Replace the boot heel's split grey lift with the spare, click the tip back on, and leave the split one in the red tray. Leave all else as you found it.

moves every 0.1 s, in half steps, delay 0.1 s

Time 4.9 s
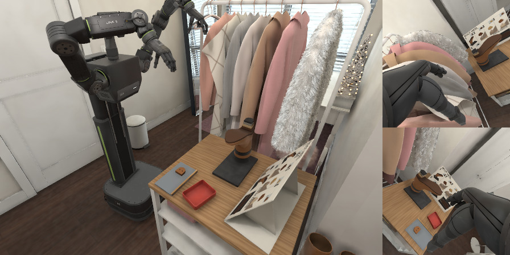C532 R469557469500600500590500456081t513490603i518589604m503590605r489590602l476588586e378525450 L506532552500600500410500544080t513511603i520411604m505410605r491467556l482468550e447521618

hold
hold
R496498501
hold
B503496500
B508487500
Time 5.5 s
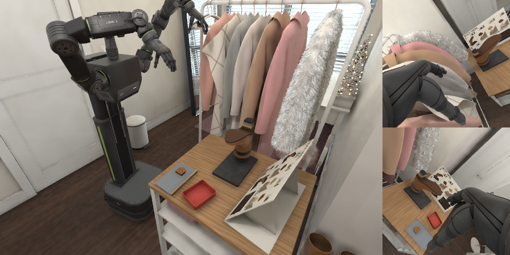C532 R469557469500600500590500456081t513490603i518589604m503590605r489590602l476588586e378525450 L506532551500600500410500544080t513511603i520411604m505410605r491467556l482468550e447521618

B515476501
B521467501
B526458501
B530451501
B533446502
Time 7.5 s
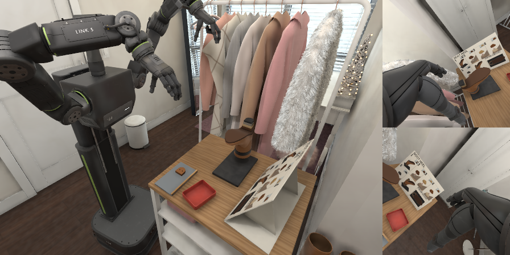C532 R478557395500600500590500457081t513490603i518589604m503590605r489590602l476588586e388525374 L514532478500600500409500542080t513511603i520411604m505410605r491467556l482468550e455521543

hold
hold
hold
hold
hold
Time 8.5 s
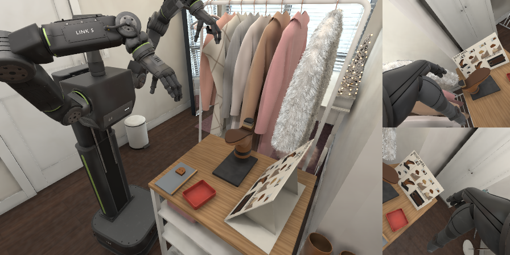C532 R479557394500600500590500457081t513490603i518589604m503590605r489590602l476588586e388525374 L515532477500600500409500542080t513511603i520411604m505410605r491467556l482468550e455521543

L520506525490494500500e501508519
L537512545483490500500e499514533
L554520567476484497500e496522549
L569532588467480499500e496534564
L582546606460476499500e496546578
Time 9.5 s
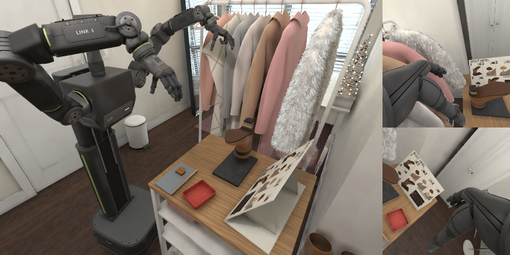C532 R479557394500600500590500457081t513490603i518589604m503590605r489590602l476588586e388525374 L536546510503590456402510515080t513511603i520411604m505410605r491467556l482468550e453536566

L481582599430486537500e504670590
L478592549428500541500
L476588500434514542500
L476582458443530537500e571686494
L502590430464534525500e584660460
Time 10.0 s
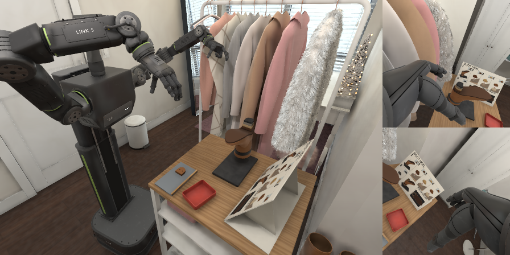C532 R479557394500600500590500457081t513490603i518589604m503590605r489590602l476588586e388525374 L533561524487558419401490509080t513511603i520411604m505410605r491467556l482468550e454570584

L539612414488532511500e594618436
L571628399512528496500e596582420
L581630379527526486500e598550409
L577622363537528476500e593526403
L567606355545530471500e588500399
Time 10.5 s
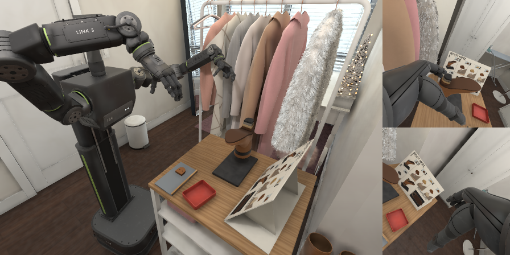C532 R479557394500600500590500457081t513490603i518589604m503590605r489590602l476588586e388525374 L543584506467554423406486530080t513511603i520411604m505410605r491467556l482468550e471594573

L554586357552532463500e582478398
L545566366557532460500e571466399
L538546380559530456500e560454404
L533528398558528454500e552442410
Re504502499 L533512418557526452500e538436419
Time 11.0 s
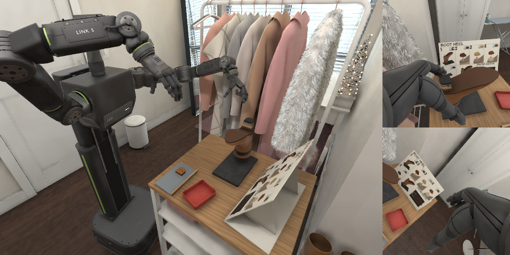C532 R479557394500600500590500457081t513490603i518589604m503590605r489590602l476588586e388525374 L553601480470584455412494547080t513511603i520411604m505410605r491467556l482468550e487591553

L531498437554522455500e528434429
L529490455549518458500e523442435
L527484469542516463500e515446445
L521482481535512470500e509456457
L516482488527508476500e504464470
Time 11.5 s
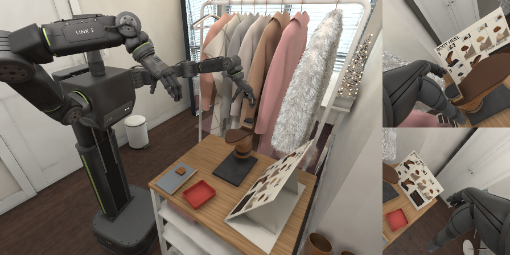C532 R479557394500600500590500457081t513490603i518589604m503590605r489590602l476588586e388525374 L560602470491599490419499559080t513511603i520411604m505410605r491467556l482468550e493579539

L510484493517506483500
hold
hold
L498496501502500499500
L498498501
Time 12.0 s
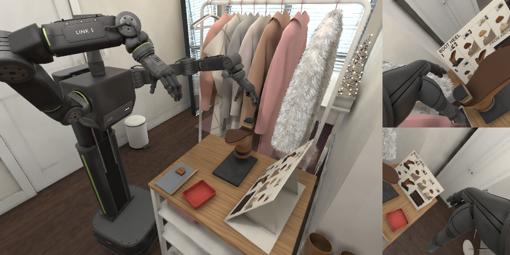C532 R479557394500600500590500457081t513490603i518589604m503590605r489590602l476588586e388525374 L563600469500600500421500562080t513511603i520411604m505410605r491467556l482468550e494575536

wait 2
L506512498t500495501i500508501m500505500
L515528494t500490501i500513501m500511500
L529548489t500489501i500514501m500512500
L535564487t500488500i500505500m500512500
L534578489500498497500t500495500i500504500m500505500
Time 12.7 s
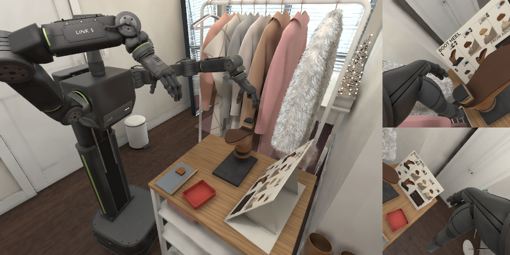C532 R479557394500600500590500457081t513490603i518589604m503590605r489590602l476588586e388525374 L565603469500600500421500562067t513502605i520423606m505420605r491467556l482468550e494576534

L526584492t500495500i500503500m500505500
L514578495t500489500i500506500m500505500r500499498l500499499
L504568499t500498500i500501500m500502500r500500499
L498550501t500491500i500504500m500505500r500500499
L497536502t500504500i500499500m500499500r500500501l501500501
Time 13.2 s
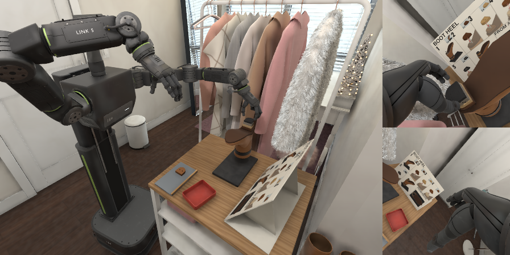C532 R479557394500600500590500457081t513490603i518589604m503590605r489590602l476588586e388525374 L571619467500600500421500561048t513490605i520430606m505429605r491466555l482467550e496583530

Lt500503500i500499500
hold
L497502500
Lt500497500i500502500m500503500
Lt500495500i500504500m500505500
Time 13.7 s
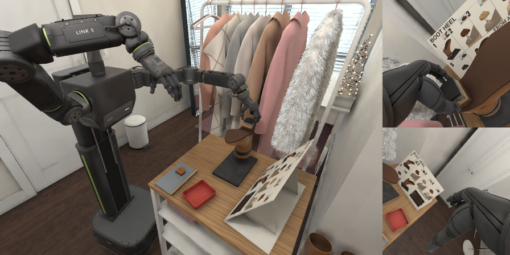C532 R479557394500600500590500457081t513490603i518589604m503590605r489590602l476588586e388525374 L571624467501600500421500561052t513493605i520429606m505428605r492466556l482467550e496585530

Lm500505500
Lt500496500i500504500m500505500
Lt500496500i500505500m500505500
Lt500496500i500505500m500505500
Lt500496500i500502500m500500499
Lt501483496i499509498m500508497r500500498l500500499
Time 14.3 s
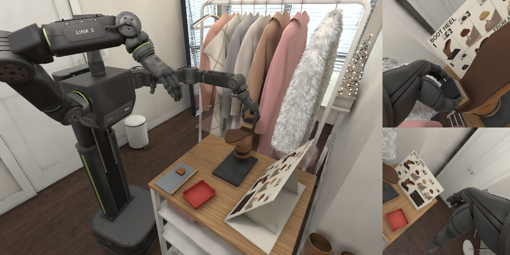C532 R479557394500600500590500457081t513490603i518589604m503590605r489590602l476588586e388525374 L571624467501600500421500561040t513487605i520434606m505435606r492466556l482467550e496585530

Lt503465488i498518496m499517494l500500498
Lt505454478i498525492m499524491r500500497
Lt505456478i498525492l501500498
Lt506456477i497528491m500525490r500500498l501500498
Lr500500498
Lr500500498l500500498
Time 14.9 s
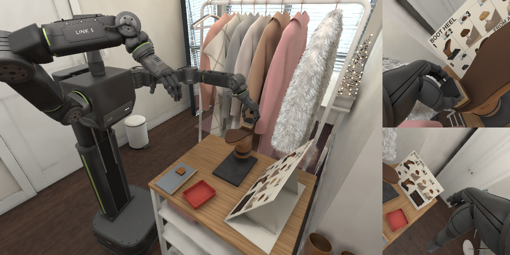C532 R479557394500600500590500457081t513490603i518589604m503590605r489590602l476588586e388525374 L571623467501600500421500561034t512483604i520436605m505437605r492466553l483467548e496585530

hold
Lt506455477i499527491r500500498l500500498
hold
L497498500
L497492500t507454476i497526491r500499498l500499498
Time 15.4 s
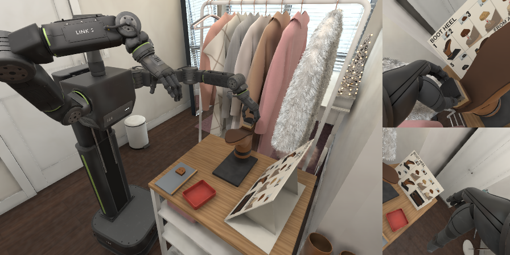C532 R479557394500600500590500457081t513490603i518589604m503590605r489590602l476588586e388525374 L571623467501600500421500561034t512484604i520437605m507437605r492466550l482467545e496585530

L497488500
Re504502499 L497484500e501488494
L496480501
L496480501t508454476r500499499l500499499
L496476501
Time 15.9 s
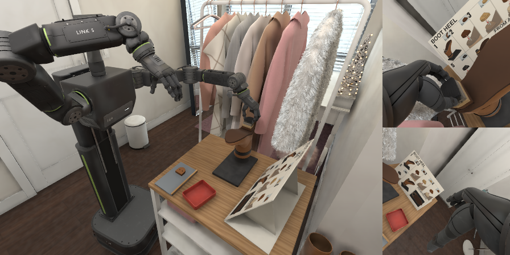C532 R479557394500600500590500457081t513490603i518589604m503590605r489590602l476588586e388525374 L571622467501600500421500561034t512484604i522437605m507436605r492466548l482466543e496584530

L494470499
L479466495
L453464489
L421466482
L391470474
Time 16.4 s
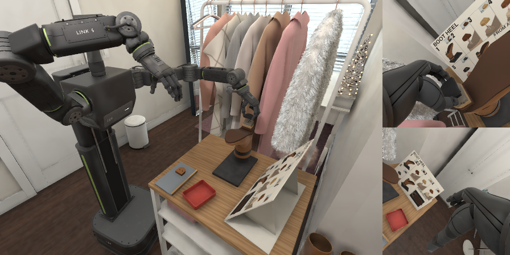C532 R479557394500600500590500457081t513490603i518589604m503590605r489590602l476588586e388525374 L568616466501600500421501561034t514484604i522437605m507437605r492465547l482465542e495581532

L372476468500500503500
L361484463e487486541
L359494460e491486526
L358506455
L362520453
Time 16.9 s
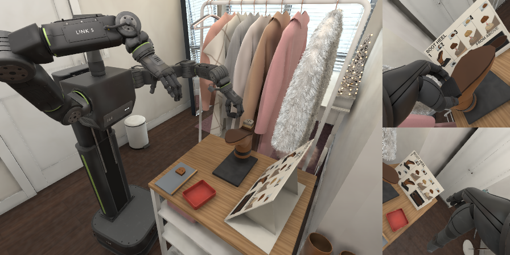C532 R479557394500600500590500457081t513490603i518589604m503590605r489590602l476588586e388525374 L548612461501600500420501561034t514484605i522437605m507437605r492465547l482465542e493579541

L365534451
L370548447501498502500e508506477
L376560445e511496463
L384572442e514500451
L392582444500500503500e515498441
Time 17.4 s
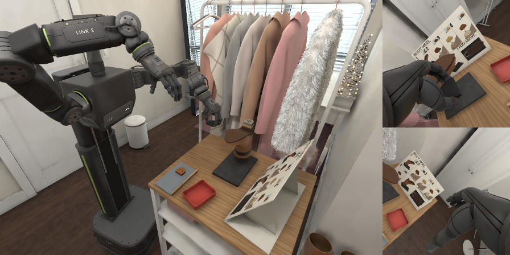C532 R479557394500600500590500457081t513490603i518589604m503590605r489590602l476588586e388525374 L520619450501600500420501560034t514484605i522437605m507437605r492465547l482465542e493579540

L399592444e516508432
L406598446e514518426
L410602446e512524413
L414604448e509530408
L417606448500498500500e506524401
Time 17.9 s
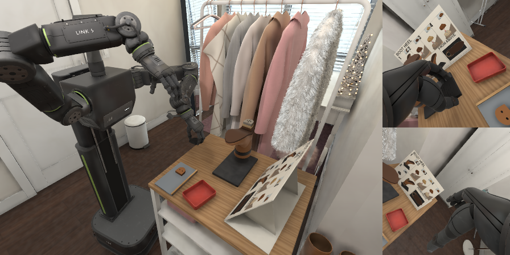C532 R479557394500600500590500457081t513490603i518589604m503590605r489590602l476588586e388526374 L500637438500600500420500560034t514484605i522437605m507437605r492465547l482465542e496581526

L417608451e499536398
L415606452e492546395
L413606453t507454475r499499499e486546393
L413604453e479554397
L413604456e472566405
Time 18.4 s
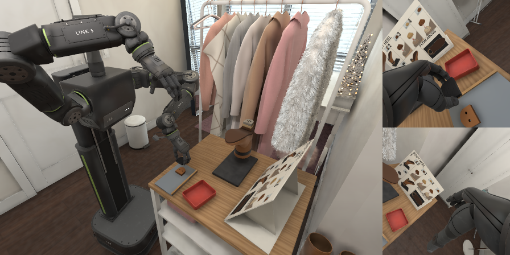C532 R479557394500600500590500457081t513490603i518589604m503590605r489590602l476588586e388525374 L484658428500600501419500559034t515484605i522437605m507437605r492465547l482465542e496588506

L421598465e468572420
L436588474
L456574487
L475556493e482552485
L490540500e488544501
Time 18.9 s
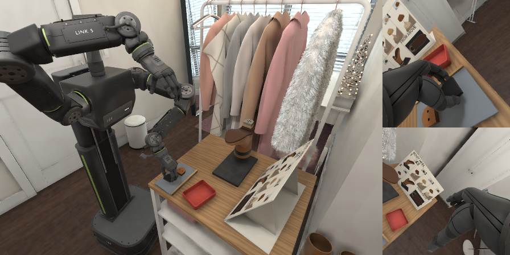C532 R478557394500600500590500457081t513490603i518589604m503590605r489590602l476588586e388525374 L470678421500600500419500559034t518484604i521437605m507438605r491464547l482465542e490601491

L496526501t501454476m497523491e493528505
Lt500474492i498514497m498512496
L498506501t501500500i501500500m501500500
Lt501501500i500499500m502499500
Lt500501500i500498500m501498500
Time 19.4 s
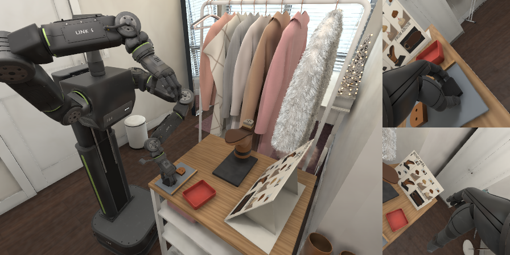C532 R479557394500600500590500457081t513490603i518589604m503590605r489590602l476588586e388525374 L469683420500600500419500559036t518486605i521437605m506438605r491464547l482465542e489606490

Lt500500499i500498500m501498500
Lt500501500i500497500m501497500
Lt498508499i500491500m500492500r500501503l500501503
Lt496508500i499488500m499491500
Lt495505500i498489499m499494500r500502506l501502505
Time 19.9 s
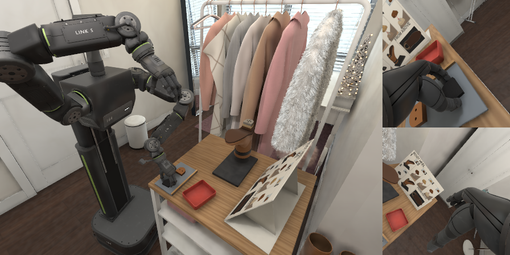C532 R479557394500600500590500457081t513490603i518589604m503590605r489590602l476588586e388525374 L469683420500600500419500559044t518489604i521432605m507433605r491464547l482465543e489606490

Lt496500500i499498499m498496500r500501503l500501502
Li500504500l501502503
Li500506500r500500502
Lm500500501l501501502
Li500502500m500501500
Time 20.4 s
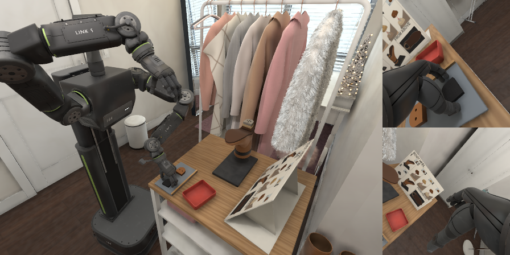C532 R479557394500600500590500457081t513490603i518589604m503590605r489590602l476588586e388525374 L469683420500600500419500559054t513493604i520427605m505426605r491466552l482468548e489606490

Lr500500502
L500500503l500499501
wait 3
L498498504
hold
hold
Lm500502500
hold
hold
L500488503
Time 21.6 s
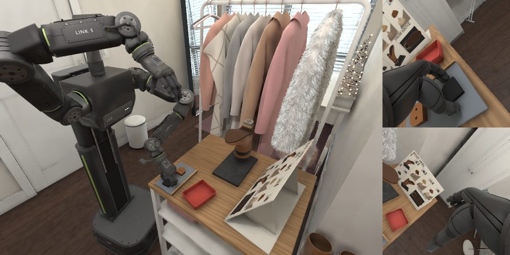C532 R479557394500600500590500457081t513490603i518589604m503590605r489590602l476588586e388525374 L469683421500600500419500559052t513493604i520429605m505428605r491466555l482467550e489606491

L502474503
L517456507
L536442514
L562426525e530436550
L580414534t500501500i500498500m500498500e533426567
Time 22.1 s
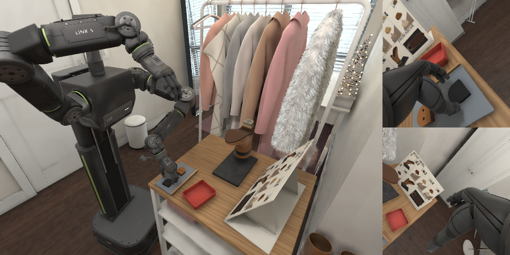C532 R478557394500600500590500457081t513490603i518589604m503590605r489590602l476588586e388525374 L470679421500600500419500559052t513493604i520429605m505429605r491466555l482467550e491603493

L590404544e532416583
L593398549e526416592
Re504500502 L590396554e518416595
L586396557e509422596
L581394560500502500500e500424598
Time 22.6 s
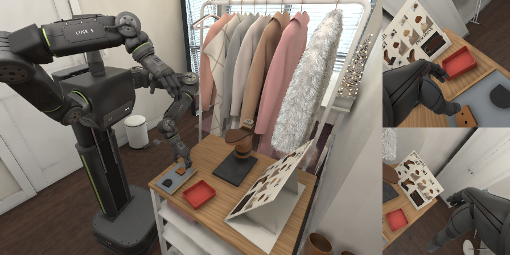C532 R479557394500600500590500457081t513490603i518589604m503590605r489590602l476588586e388525374 L486662428500600500419500559054t513494604i520427605m505427605r491466555l482467550e496587509

L579392564e493428601
L577394568e486434598
L576394569
L576396574
L577400575
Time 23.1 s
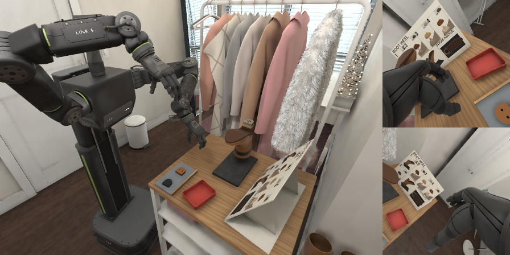C532 R479557394500600500590500457081t513490603i518589604m503590605r489590602l476588586e388525374 L503641441500600500420500560054t513494604i520427605m505427605r491466555l482467550e495573529

L585408575
L593418574e472480571
L606432570500502500500e476486553
L615444563e484492536
L627462555e495500513
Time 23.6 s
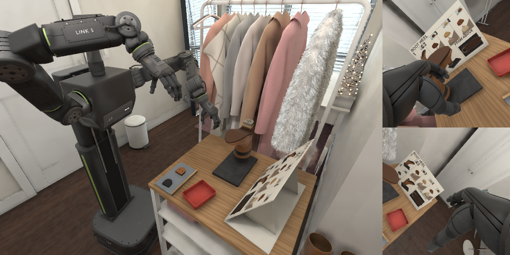C532 R479557394500600500590500457081t513490603i518589604m503590605r489590602l476588586e388525374 L522622457499600500420500560054t513494604i520427605m505427605r491466555l482467550e489568545

L634478545e506508491
L639496534e515514470
L640508526e523518449
L639518517
L632524510
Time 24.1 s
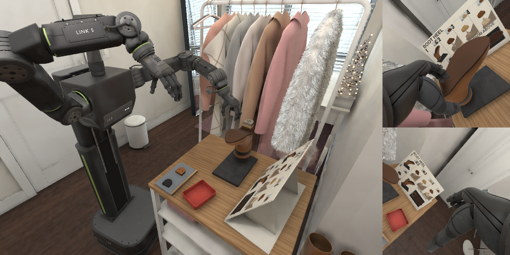C532 R479557394500600500590500457081t513490603i518589604m503590605r489590602l476588586e388525374 L548618466498600500421499561054t513494604i520427605m505427605r491466555l482467550e490569544

L611530505
L584534502499500496500
L552534500
L524532500
hold
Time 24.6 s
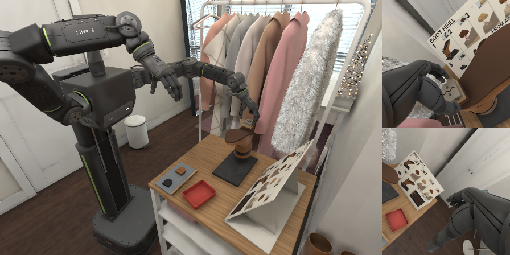C532 R479557394500600500590500457081t513490603i518589604m503590605r489590602l476588586e388525374 L569622467498600500421499561054t513494604i520427605m505427605r491466555l482467550e495575531

L497512500
hold
Lt500496500i500504500m500503500
Lt500490500i500509500m500508500
Lt500487500i500513500m500512500
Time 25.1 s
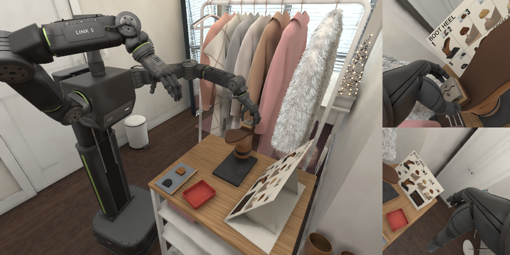C532 R479557394500600500590500457081t513490603i518589604m503590605r489590602l476588586e388525374 L571626467500600500421500561053t513493604i520427605m505427605r491466555l482467550e495577530

L497498500t500489500i500512500m500512500
Lt500498500i499500500m500499500
Lt501491499i499502500m500501499r500500498l500500499
Lt501484497i499504499m500503498l501500498
Li499506499m500505498r500500497
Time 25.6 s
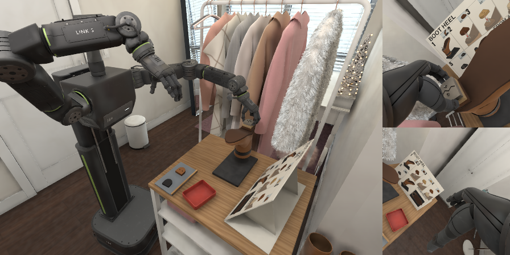C532 R479557394500600500590500457081t513490603i518589604m503590605r489590602l476588586e388525374 L571626467500600500421500561040t513487605i520434606m505433605r491466554l482467549e495577530

Lt501484497i499509498m500508498l501500498
Lr500500498l501500498
Lr500500498l500500498
Lr500500498l500500498
hold
Lr500500498l500499498
hold
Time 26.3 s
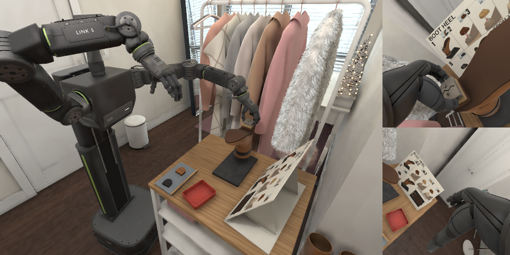C532 R479557394500600500590500457081t513490603i518589604m503590605r489590602l476588586e388525374 L571626467500600500421500561039t513486604i520434605m505434605r492466550l482467545e495577530

hold
Lr500499498l500499499
L496498498
L495496496
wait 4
L496490498
L496480498
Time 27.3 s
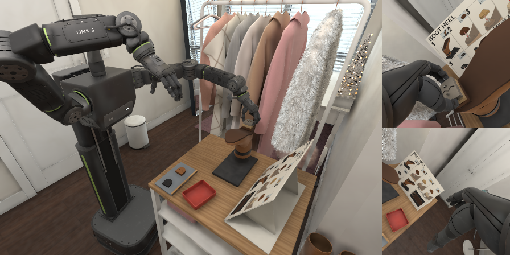C532 R479557394500600500590500457081t513490603i518589604m503590605r489590602l476588586e388525374 L571626467500600500421500561039t513486604i520435605m505434605r492465548l482465543e495577530

L496470498
L492462496
L474456484
L451454468500502500500e495466506
L423454449500508500500
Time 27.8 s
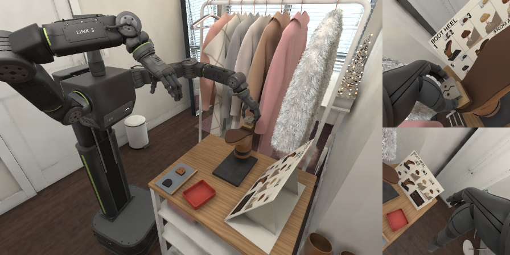C532 R479557394500600500590500457081t513490603i518589604m503590605r489590602l476588586e388525374 L570621466500600500421500561039t513486604i520435605m505434605r492465548l482465543e495575530

L401456435500518500500
L384460425501526502500
L376466421501530502500
L374474418501532502500e495476493
L372480419500532500500e498476484
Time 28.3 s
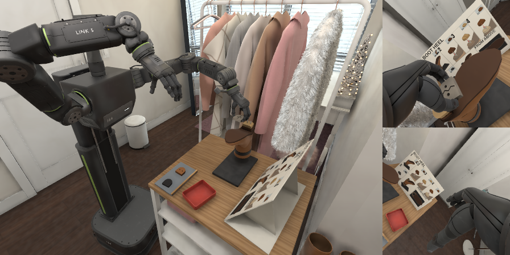C532 R479557394500600500590500457081t513490603i518589604m503590605r489590602l476588586e388525374 L552613454500600500428500569039t513486604i520435605m505434605r492465548l482465543e493568533

L371490417500532500500e499480478
L371500417500532503500e501484470
L374514418500532503500
L378530417500534503500
L388554420500534500500
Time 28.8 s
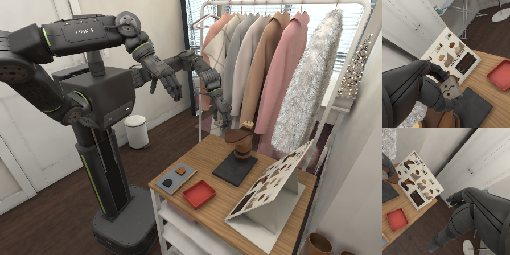C532 R479557394500600500590500457081t513490603i518589604m503590605r489590602l476588586e388525374 L527611437500600500444500583039t513486604i520435605m505434605r492465548l482465543e493564529

L399576422500534500500
L419598427498532501500e513540435
L437614432498532501500
L457626439498532501500
L471632442500532500500
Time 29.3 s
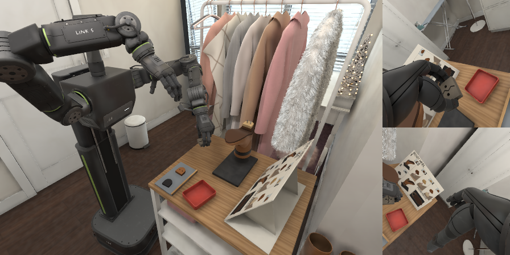C532 R479557394500600500590500457081t513490603i518589604m503590605r489590602l476588586e388525374 L509626422500600501464500593039t513486604i520435605m505434605r492465548l482465543e495569517

L485638444500532500500e502588430
L494638446499532498500e496594425
L500638444497530500500e488600423
L504632446497528500500
L504618451497520500500
